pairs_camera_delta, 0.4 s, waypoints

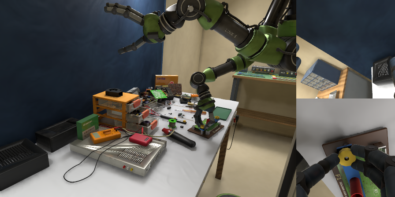R 285 140 977, -4 95 31, -61 -27 75, 14, tips 0 -16 144, 12 16 145, -12 14 145. L -98 -210 592, -99 1 15, 12 64 76, 126, tips 0 75 145, 12 -74 147, -12 -74 147. Base. Camera 475, 3 -95 -30

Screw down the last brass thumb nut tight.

R: position x=-4 y=+0 z=-1 rotation rx=-3.0 ry=+59.9 rz=+19.3 grip=-14 thumb thumb_x=+0 thumb_y=+17 thumb_z=-7 index index_x=+0 index_y=-12 index_z=-4 middle middle_x=+0 middle_y=-11 middle_z=-4 | L: position x=+0 y=+0 z=+0 | base forward=+0 left=+0 turn_left=+0.0
